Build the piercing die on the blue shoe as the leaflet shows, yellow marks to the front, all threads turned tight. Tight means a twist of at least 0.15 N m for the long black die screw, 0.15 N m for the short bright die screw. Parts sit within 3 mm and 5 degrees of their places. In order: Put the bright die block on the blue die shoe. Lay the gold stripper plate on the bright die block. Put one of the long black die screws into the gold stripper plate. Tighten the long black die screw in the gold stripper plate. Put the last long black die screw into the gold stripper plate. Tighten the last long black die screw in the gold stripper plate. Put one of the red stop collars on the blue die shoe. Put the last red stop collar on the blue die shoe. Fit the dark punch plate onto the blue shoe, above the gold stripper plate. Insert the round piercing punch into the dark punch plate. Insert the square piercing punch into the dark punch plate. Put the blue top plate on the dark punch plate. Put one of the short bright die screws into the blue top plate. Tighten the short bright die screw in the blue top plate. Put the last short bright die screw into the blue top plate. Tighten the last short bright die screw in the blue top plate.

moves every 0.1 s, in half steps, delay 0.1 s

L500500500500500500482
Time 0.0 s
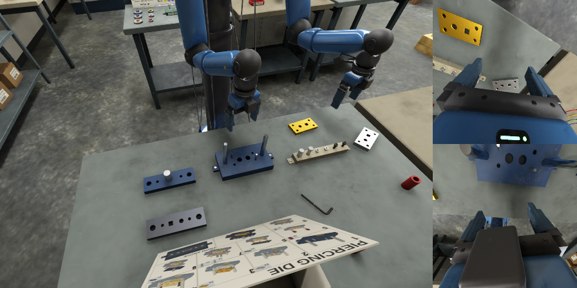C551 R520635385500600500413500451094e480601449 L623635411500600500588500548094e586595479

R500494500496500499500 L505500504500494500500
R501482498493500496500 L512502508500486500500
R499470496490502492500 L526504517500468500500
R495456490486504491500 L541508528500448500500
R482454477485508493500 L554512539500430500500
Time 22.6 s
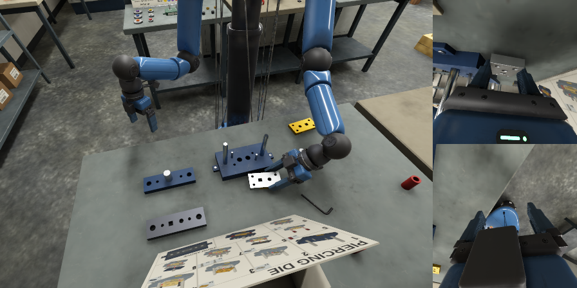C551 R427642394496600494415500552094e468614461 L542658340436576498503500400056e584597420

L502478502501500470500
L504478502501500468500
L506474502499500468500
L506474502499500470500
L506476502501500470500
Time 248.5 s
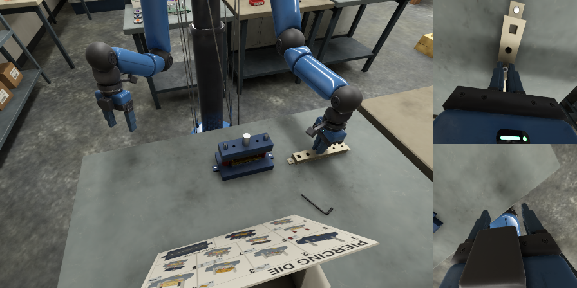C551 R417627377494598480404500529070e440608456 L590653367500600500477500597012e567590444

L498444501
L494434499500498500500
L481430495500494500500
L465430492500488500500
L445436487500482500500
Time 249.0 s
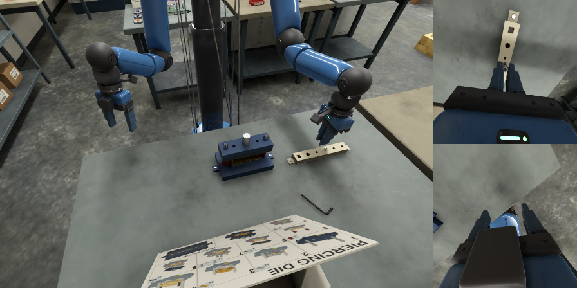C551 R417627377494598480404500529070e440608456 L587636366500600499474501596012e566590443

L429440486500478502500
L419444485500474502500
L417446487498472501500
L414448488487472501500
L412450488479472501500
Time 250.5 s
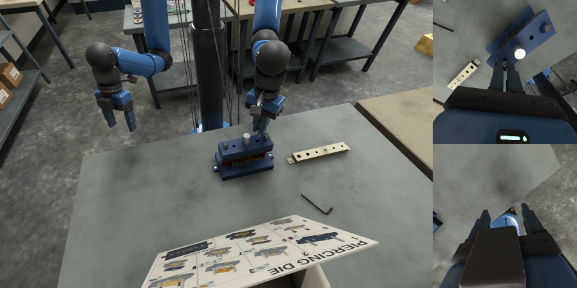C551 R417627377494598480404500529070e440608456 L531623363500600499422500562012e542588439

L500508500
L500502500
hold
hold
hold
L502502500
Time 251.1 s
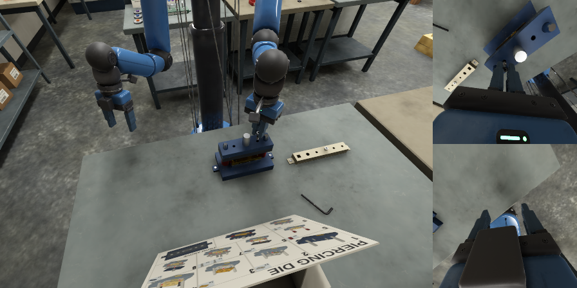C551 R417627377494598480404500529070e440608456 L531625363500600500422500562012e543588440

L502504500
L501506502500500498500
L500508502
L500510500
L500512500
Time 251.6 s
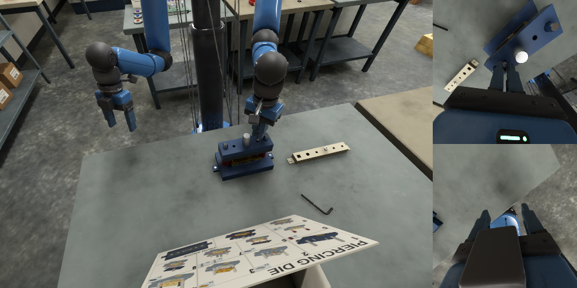C551 R417627377494598480404500529070e440608456 L531627363500600500422500562012e543589440

L500518500
L500520500
L502518500
L502518500
L500512500
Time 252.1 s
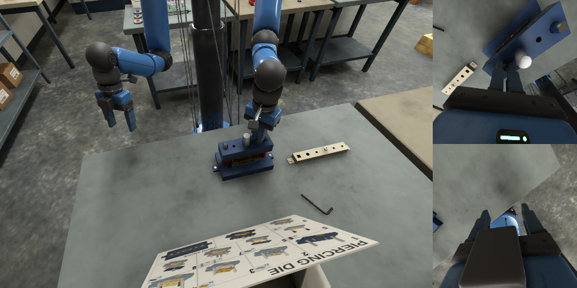C551 R417627377494598480404500529070e440608456 L532631363500600500422500562012e543589441

L500506500
hold
hold
L500506500500514500500
L500506500500534500500
L500506500500564500500
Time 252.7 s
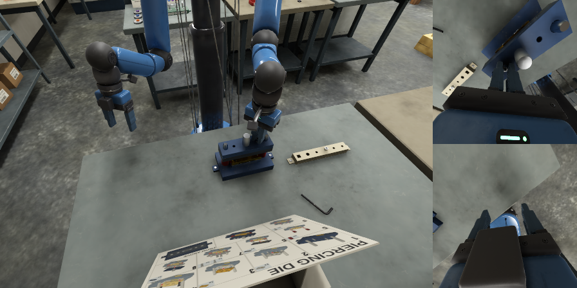C551 R417627377494598480404500529070e440608456 L532632363500600500424501566012e543589441

L500506500500590500500
L500506500500600498500
L500506500500600498500
L500506502502602499500
L500506502502602499500
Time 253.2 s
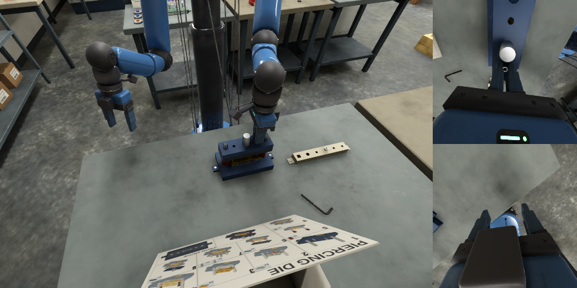C551 R417627377494598480404500529070e440608456 L532632363501600499494501600012e543590441

L500506502502602499500
L500506502502602500500
L500506502502602500500
L501506502500602498500
L501506502500602498500
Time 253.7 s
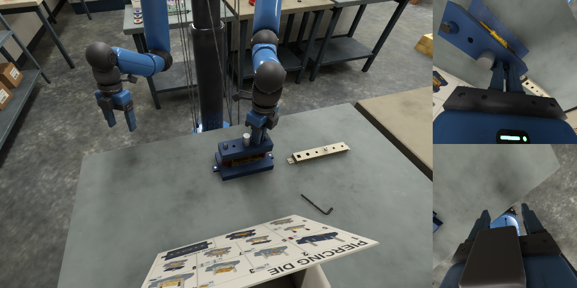C551 R416627377494598480404500529070e440608456 L531632363500600499584500554012e543590441

L501506502502602499500
L501506502502602499500
L501506502502602499500
L501506502502602499500
L501504502500602498500
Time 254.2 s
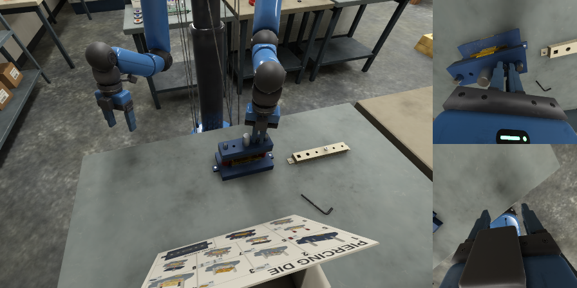C551 R416627377494598480404500529070e440608456 L531632363500600499592500461012e543589441

L501504502500602498500
L501504502500602498500
L501504502500602498500
L501504502502602499500
L501504502502602499500
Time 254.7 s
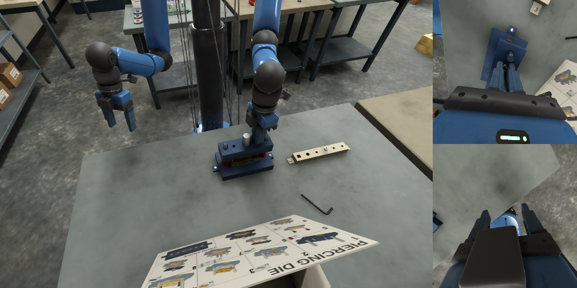C551 R416627377494598480404500529070e440608456 L531632363500600499520499402012e543590441

L502504500500602498500
L502504500500602498500
L502504500500602498500
L502504500500602498500
L502504500500602498500
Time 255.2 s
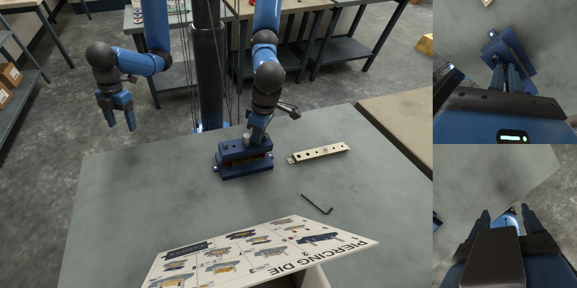C551 R416627377494598480404500529070e440608456 L531632363500600499437500422012e543590441

L502504500500602498500
L502504500500594498500
L502504500500558500500
L502504500502522500500
hold
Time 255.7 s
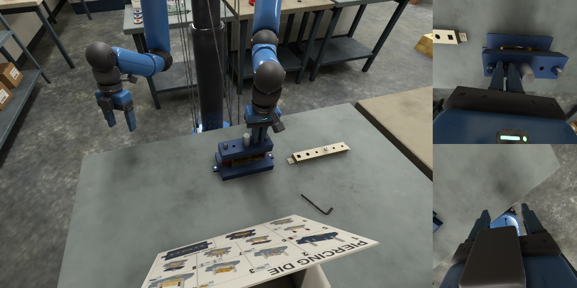C551 R416627377494598480404500529070e440608456 L531632363500600499400500493012e543590441

hold
L502504500500500500510
L502504500500500500506
hold
hold
hold
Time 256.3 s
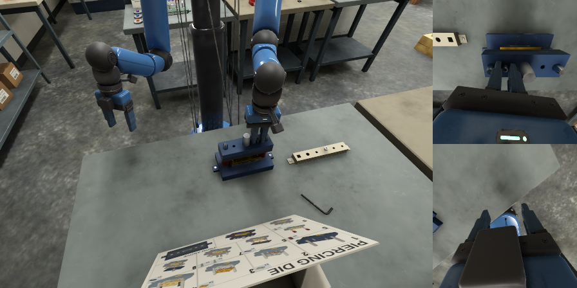C551 R417627377494598480404500529070e440608456 L532633363500600500400500495018e543590441

hold
hold
hold
L500496500500496500500
L498486500500480500500
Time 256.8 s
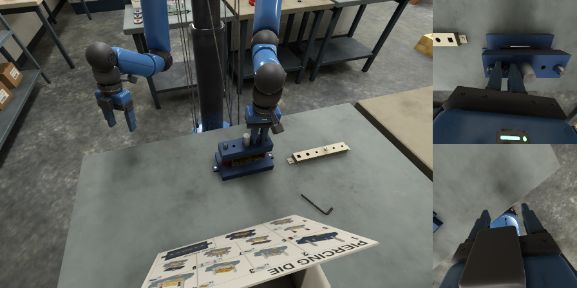C551 R417627377494598480404500529070e440608456 L532633363500600500400500495018e543590441

L496476499500458500500
L496482499500428500500
L496494499500402500500
L498500500500390500500
L500500500500386500500
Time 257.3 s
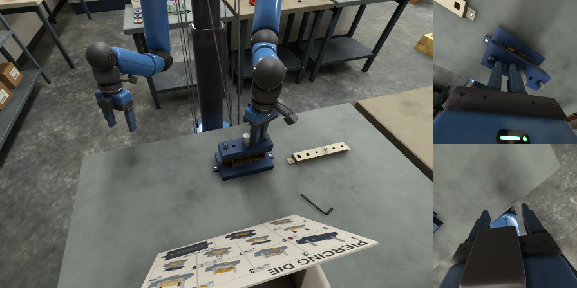C551 R417627377494598480404500529070e440608456 L531629363500600500423500436018e542589440

L500500500500386502500
L500500502498386501500
L500500502500388500500
L500500500500388500500
L500498500500386500500
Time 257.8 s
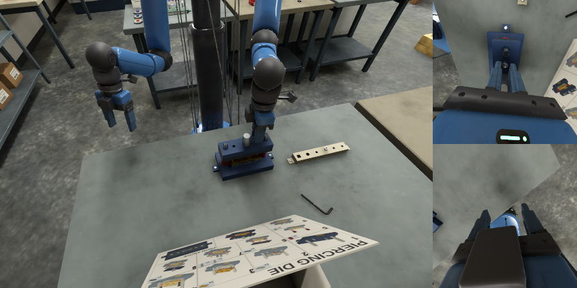C551 R417627377494598480404500529070e440608456 L531629363500600500521500402018e542589440

L500500500500386502500
L500500500500388502500
L501500502500388500500
L501500502500386500500
L500500500498386501500
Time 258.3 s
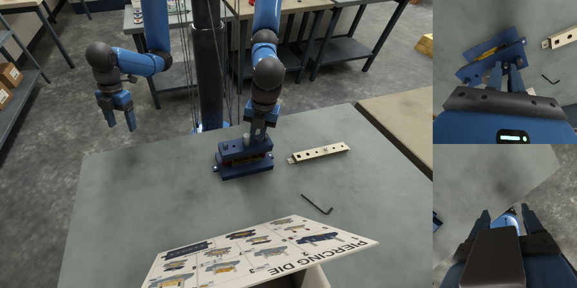C551 R417627377494598480404500529070e440608456 L531629363501600500599499484018e542589440

L500498500498388501500
L500498500500388502500
L500500500500386502500
L500500500500386500500
L500500502500386500500
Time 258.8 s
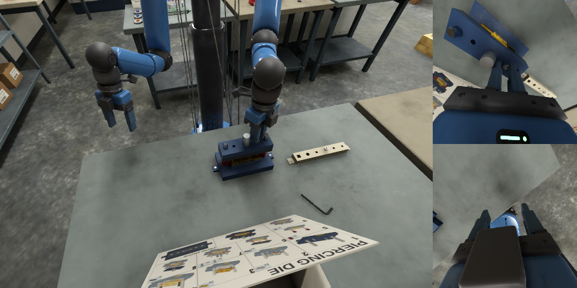C551 R417627377494598480404500529070e440608456 L531629363500600499569500573018e542589440

L500500500500386502500
L500500500500388502500
L500498500500388502500
L502498500500386500500
L504500501500392500500
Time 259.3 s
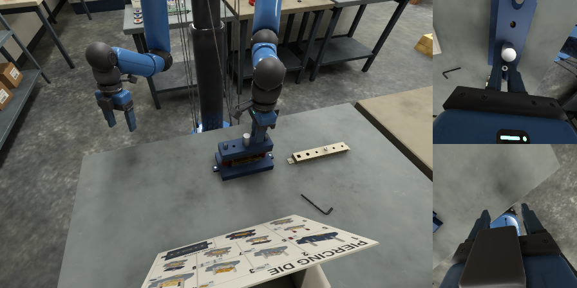C551 R417627377494598480404500529070e440608456 L531629363500600500457500590018e542589440

L504508501498416500500
L503514503498444500500
L501510502500472500500
hold
hold
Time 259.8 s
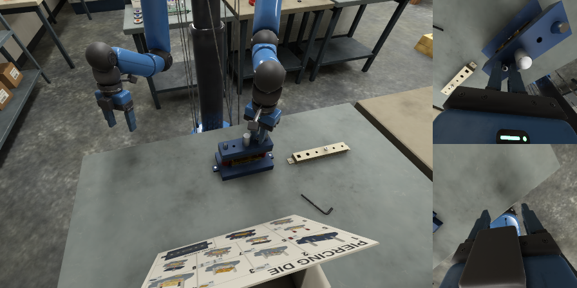C551 R417627377494598480404500529070e440608456 L532631363501600500421501562018e543589441

hold
L500498500500500500482
hold
L500498500
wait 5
L500498500500508500500
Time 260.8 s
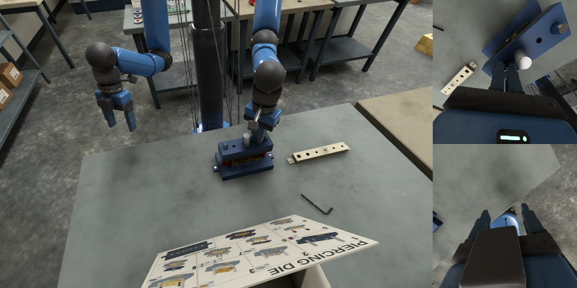C551 R417627377494598480404500529070e440608456 L531631363501600500421500562011e543589441

L500498500500524500500
L500498500500548500500
L502498500500576500500
L502498500500594500500
L502498500500600498500
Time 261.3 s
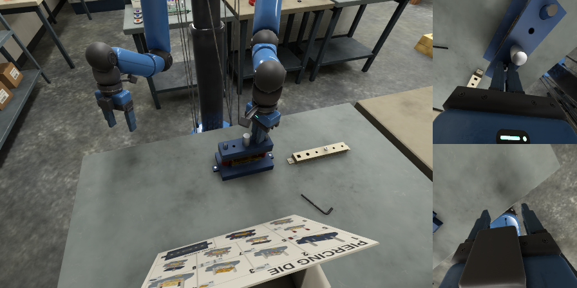C551 R417627377494598480404500529070e440608456 L531631363500600500449500586011e543589441

L500498500500602498500
L500498500500602500500
L500498500500600500500
L502498500500600498500
L502498500500600498500
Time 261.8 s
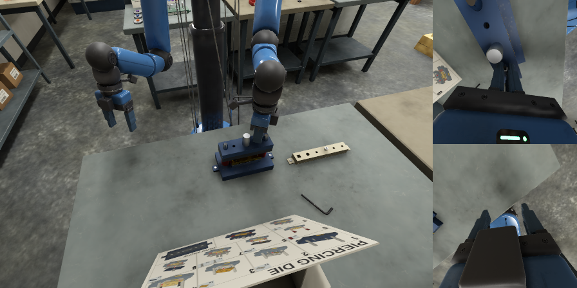C551 R417627377494598480404500529070e440608456 L531631363500600500542500591011e543589441

L502498500500602498500
L502498500500602500500
L500498500500600500500
L500498500500600498500
L500498500500602498500
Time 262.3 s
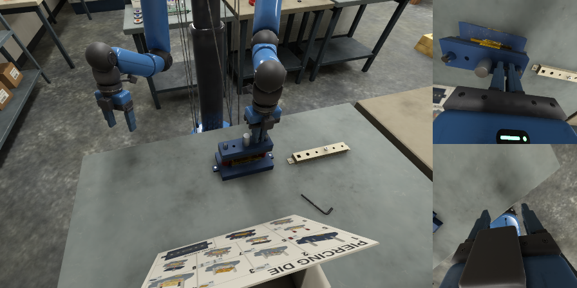C551 R417627377494598480404500529070e440608456 L531631363500600500600500508011e543589441

L502498500500600498500
L502498500500600498500
L502498500500600498500
L502498500500600498500
L500498500500602498500
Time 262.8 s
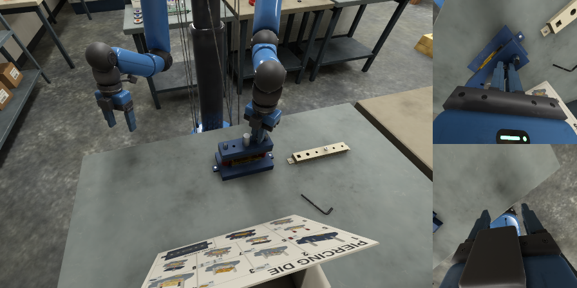C551 R416628377494598480404500529070e440608456 L531631363500600500563500422011e543589441

L500498500500602498500
L500498500500602500500
L502498500500600500500
L502498500500600500500
L502498500500600498500
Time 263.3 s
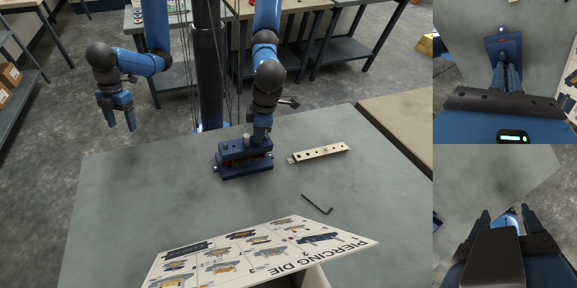C551 R417628377494598480404500529070e440608456 L531631363500600500471500404011e543589441

L500498500500602498500
L500498500500602500500
L500498500500600500500
L502498500500600500500
L502498500500578500500
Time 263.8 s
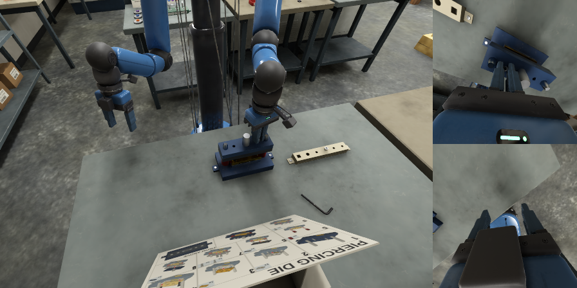C551 R417627377494598480404500529070e440608456 L531631363500600500408500460011e543589441

L502498500500536500500
hold
hold
L500496500500500498510
L500496500500500498507
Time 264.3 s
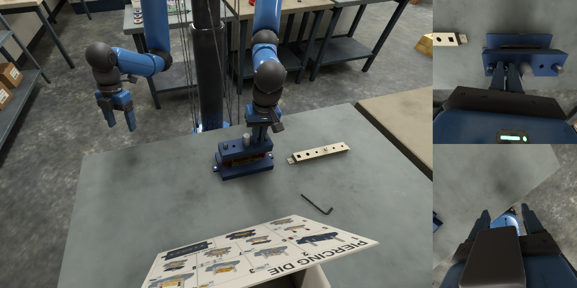C551 R416628377494598480404500529070e440608456 L531631363500600500400500495011e543589441

hold
hold
hold
hold
L500500500500496500500
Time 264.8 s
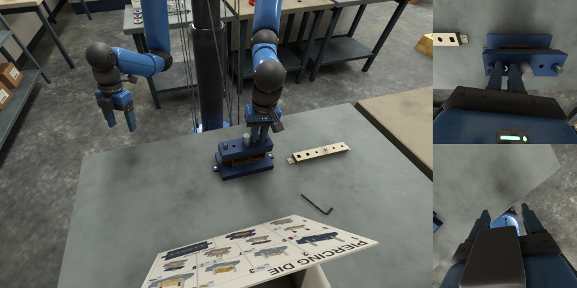C551 R417627377494598480404500529070e440608456 L531631363501600500400501495018e543589441

L500494500500480500500
L498488500498458501500
L496490501498426501500
L496498501500400500500
L498500501500388500500
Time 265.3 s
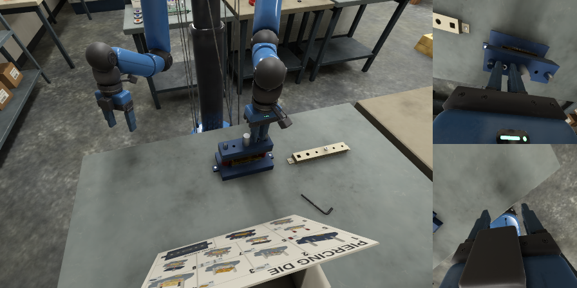C551 R417627377494598480404500529070e440608456 L531629363500600499412500453018e542589440

L500500500500384502500
L500500500500384502500
L500500500500384502500
L500498500500384500500
L500498500500384500500
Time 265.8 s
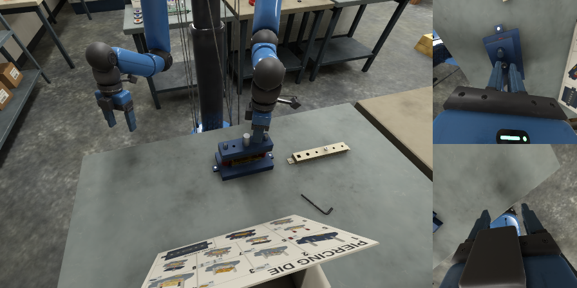C551 R417627377494598480404500529070e440608456 L531629363500600499491499400018e542589440

L500500502500384502500
L500500502500386502500
L500500500500386500500
L500500500500384500500
L500498500500384502500
